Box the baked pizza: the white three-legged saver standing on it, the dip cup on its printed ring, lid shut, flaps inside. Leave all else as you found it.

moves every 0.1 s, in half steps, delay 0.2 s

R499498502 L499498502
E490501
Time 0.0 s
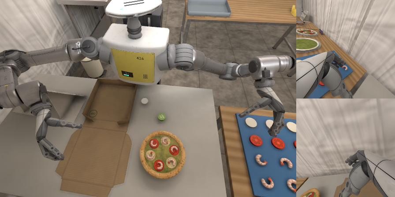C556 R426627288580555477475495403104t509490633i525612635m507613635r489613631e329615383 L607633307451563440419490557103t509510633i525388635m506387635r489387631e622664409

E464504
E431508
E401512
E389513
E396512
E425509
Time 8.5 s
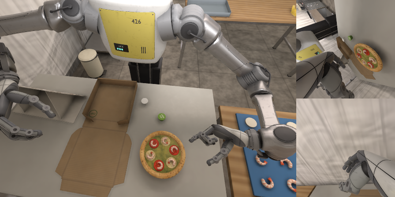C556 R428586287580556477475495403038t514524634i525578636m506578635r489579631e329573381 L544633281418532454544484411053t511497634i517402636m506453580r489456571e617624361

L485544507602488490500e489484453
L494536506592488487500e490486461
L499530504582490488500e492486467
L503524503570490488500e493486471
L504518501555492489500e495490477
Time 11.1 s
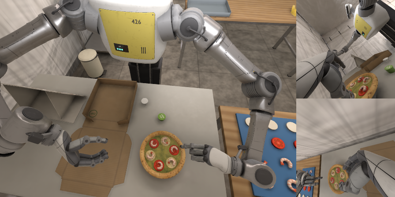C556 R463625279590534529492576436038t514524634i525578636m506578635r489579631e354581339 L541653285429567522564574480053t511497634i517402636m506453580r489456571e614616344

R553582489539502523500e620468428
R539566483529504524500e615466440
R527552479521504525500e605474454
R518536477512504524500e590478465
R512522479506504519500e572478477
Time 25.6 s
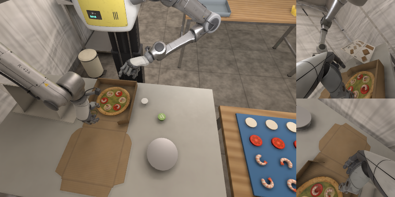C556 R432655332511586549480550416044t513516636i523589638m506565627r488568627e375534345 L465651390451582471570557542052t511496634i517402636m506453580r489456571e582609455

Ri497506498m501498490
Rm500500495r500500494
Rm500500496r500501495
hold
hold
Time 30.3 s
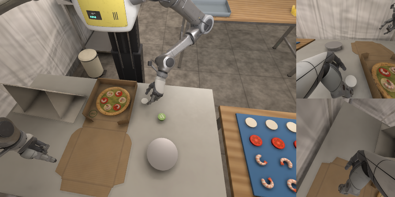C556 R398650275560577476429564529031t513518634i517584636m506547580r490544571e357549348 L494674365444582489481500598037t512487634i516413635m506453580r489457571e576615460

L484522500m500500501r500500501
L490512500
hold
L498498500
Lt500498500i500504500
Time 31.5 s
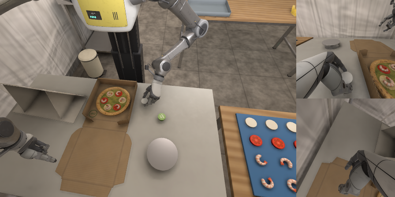C556 R398650275560577476429564529031t513518634i517584636m506547580r490544571e357549348 L490679365444582489481500598024t514477634i516421635m506453580r489456571e570621460

Lm500500498r500500498
Li500503500
Lt500498500i500503500
hold
Lt500497500
L500486502i500504499
L500460500
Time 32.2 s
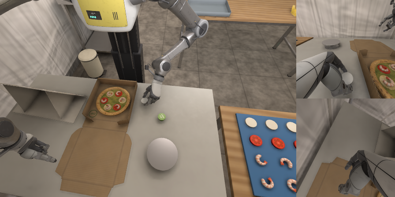C556 R398650275560577476429564529031t513518634i517584636m506547580r490544571e357549348 L490679365444582489481500598024t514480634i516424636m507453577r489456569e570621460

L492434500e525484476
L476420502500496500500e514494472
L450426506500492500500
L420448509500490500500
L396472511500490500500e406588484
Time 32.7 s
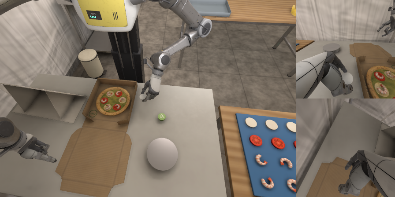C556 R398650275560577476429564529031t513518634i517584636m506547580r490544571e357549348 L488666364444582488479500598024t514480634i516425635m507453577r489456569e573619457

L386490513500492500500e387588484
L385498511500492500500e376580491
L385500511500492500500e371568494
L390502512500490500500e375554495
L396508513500492502500e386540496
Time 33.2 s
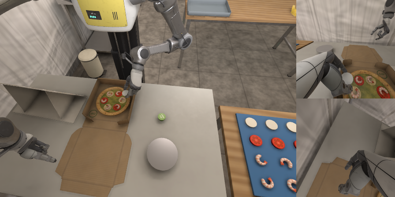C556 R397650275560577476429564529031t513518634i517584636m506547580r490544571e357549348 L461661366446582483471500596024t514480634i516425635m507453577r489456569e550638456

L420522509500494502500e416526500
L452540505e457512500
L481550505e488502503
L497550503e504498501
L502544501e506496501
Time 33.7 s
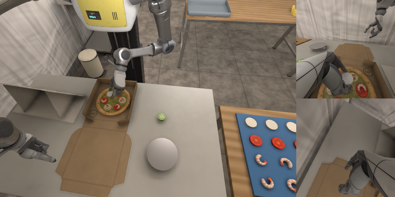C556 R397650275560577476429564529031t513518634i517584636m506547580r490544571e357549348 L441667368447582480465500594024t514480634i516425635m507453577r489456569e525647456

L502534501e506498499
L503522503500498500500t500498500i500501500e503500497
Lt500501500i500501500e501500496
Li500499500
Lt500501500
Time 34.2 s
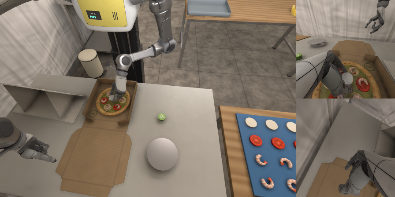C556 R397650275560577476429564529031t513518634i517584636m506547580r490544571e357549348 L441676368447582480465500594024t514480634i516425636m507453577r489456569e526646457

Lt500501500i500499500
Lt500502500i500498500
Lt499505500i500495500
Lt499505500i500491500m500500502r500500501
L500500502t500503500r500500502
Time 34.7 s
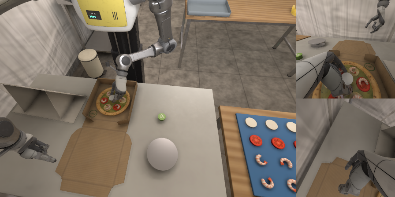C556 R397650275560577476429564529031t513518634i517584636m506547580r490544571e357549348 L441676368447582480465500594027t513482634i517423636m507453577r489456569e526646457

Lt500499500m500500502
Lr500500502
Lm500500501
L502484501
L505460503
L509438502
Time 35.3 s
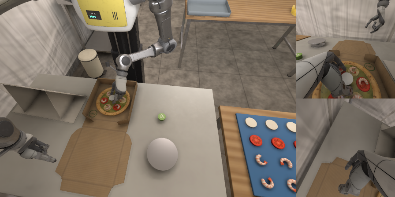C556 R397650275560577476429564529031t513518634i517584636m506547580r490544571e357549348 L441676368447582480465500594033t513484634i516415636m507453579r489457571e526646457

L515432501e501504487
L537442493500502500500t500504500i500496500
L568462482500504500500
L594480471500506500500e589478475
L605492467500506500500e608466472
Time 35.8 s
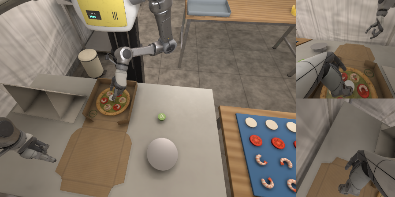C556 R397650275560577476429564529031t513518634i517584636m506547580r490544571e357549348 L445663368447582480465500594034t513484634i516414636m507453580r489457571e528646456

L609498466500506500500e615454474
L609500466498506500500e614444479
L609500466498506499500e610436480
L609500466500506498500e604428481
L609500466500506500500e597422483
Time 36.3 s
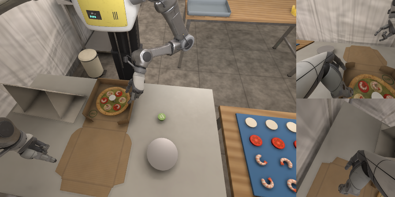C556 R398650275560577476429564529031t513518634i517584636m506547580r490544571e357549348 L470661359445582484471499596039t512487634i516411636m507453580r489457571e555636451

L609500466500506500500e589416485
L609502466498506499500e581414485
L609500464498504499500e572412483
L607504466500504500500
L605508467500506500500
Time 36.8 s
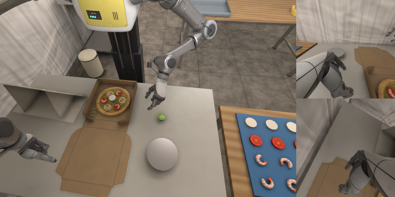C556 R398649275560577476429564529031t513518634i517584636m506547580r490544571e357548348 L499662350444582487477500597039t512487634i516411636m507453580r489457571e580615447

L593516469
L574522476500504498500
L546518487
L521508495
hold
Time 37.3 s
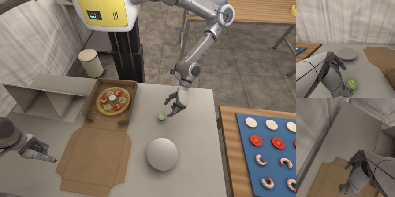C556 R398650275560577476429564529031t513518634i517584636m506547580r490544571e357549348 L524665341443582490481499598039t512487634i516411636m507453580r489457571e592597443

hold
hold
hold
L484518502t500499500i500502500
L471536501t500497500i500503500r500500499
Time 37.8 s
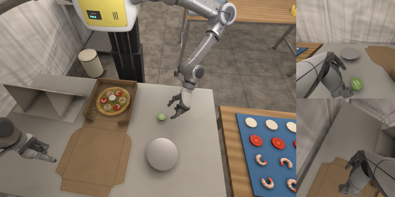C556 R398650275560577476429564529031t513518634i517584636m506547580r490544571e357548348 L527666340444582490482500598039t512487634i516411636m507453580r489457571e592596442

L465546498i500504500m500500498r500500497
L464544496t500502500i500501500m500499500r500501500
L471538499t500499500i500503500m500500499r500500499
L475530500t500501500i500498500m500500502r500500502
L479524499m500500501
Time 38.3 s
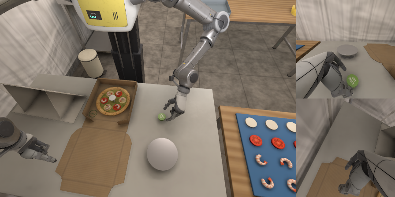C556 R398650275560577476429564529031t513518634i517584636m506547580r490544571e357548348 L521675340444582490482499598035t513485634i517414636m507453579r489457570e587606442

L483522498
L488512501
hold
L499498502
Li500502500
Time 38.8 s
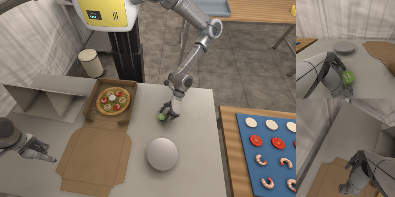C556 R398650275560577476429564529031t513518634i517584636m506547580r490544571e357548348 L516682339444582490482500598037t513486634i516412636m507453580r489457571e582613441

Lt501497500i500505500
hold
Li500505500
Lt501498500i500505500
Lt501498500i500505500
Lt501497500i500505500
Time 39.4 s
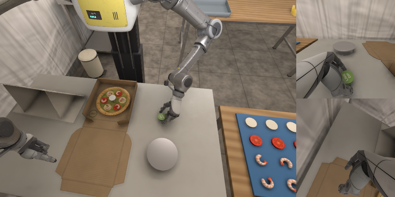C556 R398650275560577476429564529031t513518634i517584636m506547580r490544571e357548348 L516682339444582490482500598032t513483634i517417636m507453580r489457571e582613441

Lt501496500i500505500
Lt501496500i500505500
Lt501495500i500502500
Lt500496499i500504499m500500499r500500499
Lm500500497r500500497
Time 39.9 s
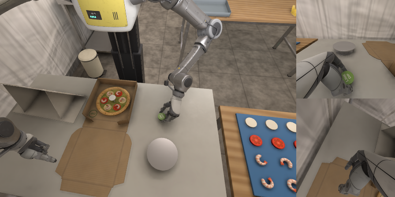C556 R398650275560577476429564529031t513518634i517584636m506547580r490544571e357548348 L516682339444582490482500598025t514480634i517423636m507453580r489457571e582613441

Lt500496499i500506499
Lm500500497r500500497
hold
hold
L498472500498500500500t500495500m500500498r500499499
L496444499e524470488
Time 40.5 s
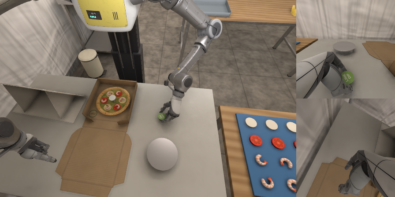C556 R398650275560577476429564529031t513518634i517584636m506547580r490544571e357548348 L516682339444582490482500598025t514480634i516424636m507453576r489457568e582613441

L487422499e530460480
L471414501e525464477
L444424505e508490473
L417442507
L397468508500502500500
